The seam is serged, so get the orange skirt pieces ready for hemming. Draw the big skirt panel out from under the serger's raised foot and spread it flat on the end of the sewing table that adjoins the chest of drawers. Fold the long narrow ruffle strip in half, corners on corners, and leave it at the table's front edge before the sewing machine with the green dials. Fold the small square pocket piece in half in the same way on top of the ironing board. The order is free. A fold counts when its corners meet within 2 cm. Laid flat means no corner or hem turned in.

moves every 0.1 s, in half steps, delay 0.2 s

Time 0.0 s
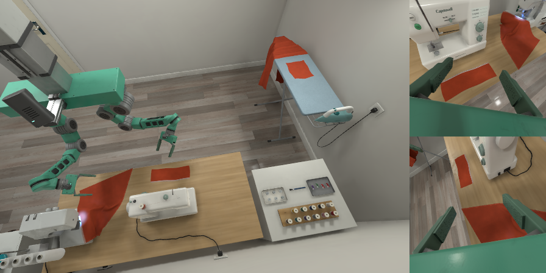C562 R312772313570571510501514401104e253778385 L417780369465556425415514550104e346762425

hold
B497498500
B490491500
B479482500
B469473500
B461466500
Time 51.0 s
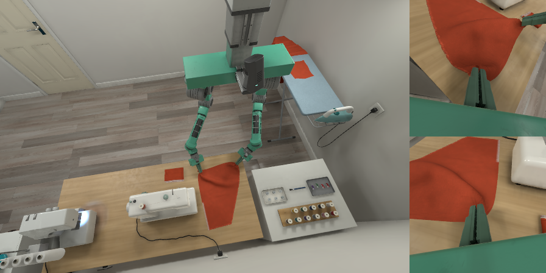C562 R481840350531557424415481450002e496771480 L549840366438557446434500575002e602775490

R495516517504508490500 L495516517
L499506507
hold
R501502501
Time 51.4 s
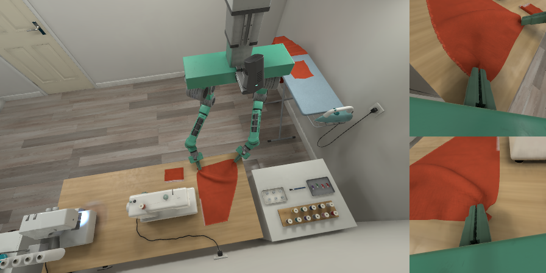C562 R480845355531557424410491457002e498770481 L547844371438557446435500576002e603775492

hold
R499502501504504496540 L500502500501500499540
R496500502508510488540 L503500500501500499540
R494498500508512485540 L504500501501500499540
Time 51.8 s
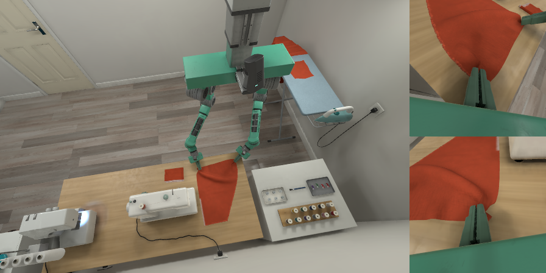C562 R480845355531557424410492457002e498770481 L547844371438557447435500576002e603775492

R493496499504508490540 L506498500500500500540
R491496498501502496540 L506496500500500500540
R490496496501500499540 L507496498500500500540
R490498496500500500540 L510496498500500500539
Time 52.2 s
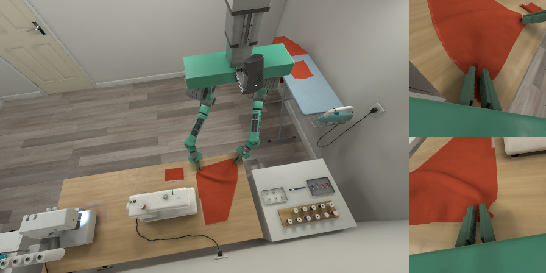C562 R478844355531557424408500462018e499770480 L548844371438558447435500576021e603775492

R487498496500500500533 L511496497
R481500497 L515498498
R477500496 L517498499
R474500496 L520500499
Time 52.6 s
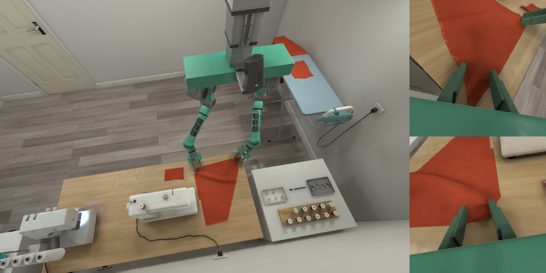C562 R476843354531557424408500462053e499771478 L550843371438558447435500576056e602775493

R474502496 L521500497
R473502494 L521500497
R476500494 L518500498
R480490495 L515488498
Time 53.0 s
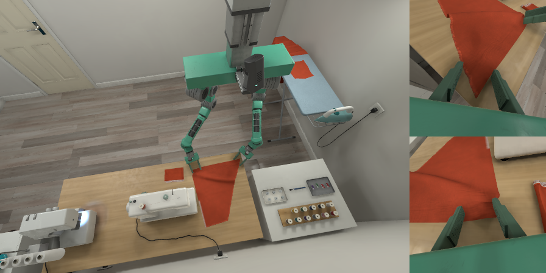C562 R471843353531557424408500462060e500772474 L554843371438558447435500576060e600775493

R487474496 L510472498
R496454499500500503500 L504454498
R504440501499498504500 L499440501
R513428506497494506500 L495428506
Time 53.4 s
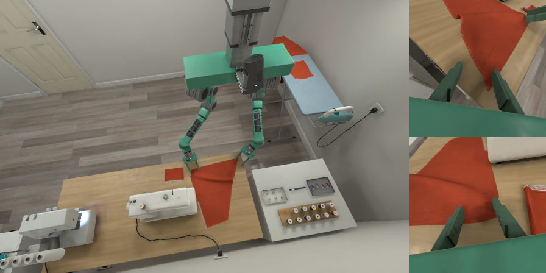C562 R468839352531558424408500462060e500772473 L556839370438558447435500576060e599774494

R516414506496492507500 L493416507
R526404502498486509500 L499406501500504500500
R542402495499476507500 L514402491500510500500
R555408487499466504500 L527408479499516501500
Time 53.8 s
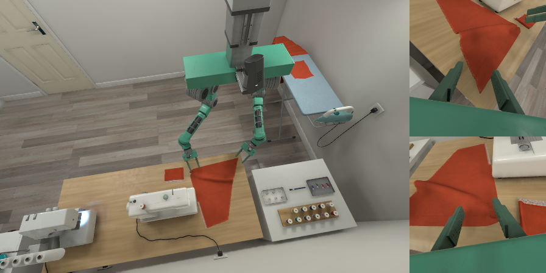C562 R470825353531558425409495458060e502768477 L556825371438558447435500576060e600771497

R561418483499458501500 L538416470499518501500
R564428480501456499500 L542430468500520500500
R563436478503456497500 L545436465500522500500
R563440478503456497500 L545440465500522500500
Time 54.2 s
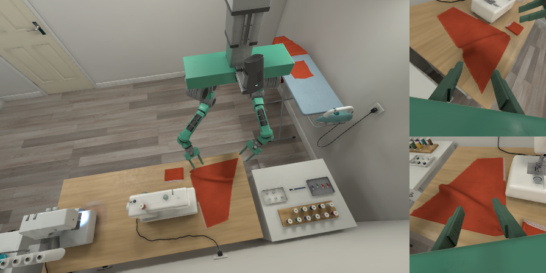C562 R482807351548559435423493436060e497767475 L562807367432557454444500583060e596770490

R563442478503456497500 L546442466500522500500
R564444480503458497500 L546444466501522499500
R563446478504458498500 L546446466501522499500
R563446478504458498500 L546446466500520500500
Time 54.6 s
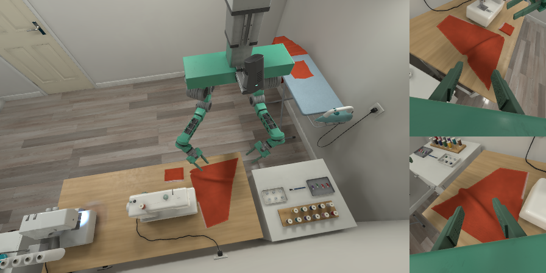C562 R493797347564559450442495419060e490768467 L570796361427557463455500589060e596771478

R563442478503456497500 L546446466500520500500
R561444480503458497500 L548446465500522500500
R561444480503458497500 L548444465500522500500
R560444478503458497500 L548446465500520500500
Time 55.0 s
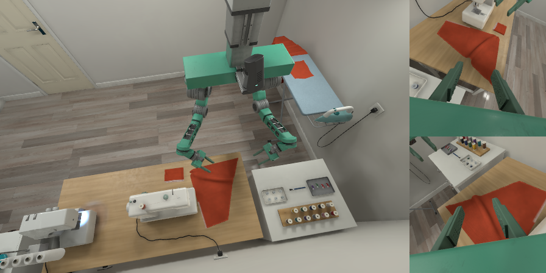C562 R506785343577559474470498405060e482767448 L580785354422557475470500595060e601768457

R558444480503458497500 L546446466500520500500
R557448481501460499500 L544448467501520499500e534460420
R554450482503462500500e496490405 L542448468500520500500e533444427
R543462485503470500500e502494426 L533462476500514500500e524450449
